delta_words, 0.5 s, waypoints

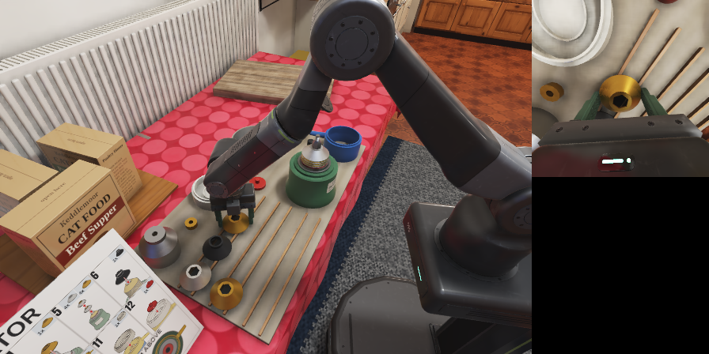R -85 654 509, 0 100 0, 99 0 12, 73. Base. Camera 687, 0 69 72, 100 0 0

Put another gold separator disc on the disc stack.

R right 77 up 138 away 47 ccw 5 close 9 B500500500
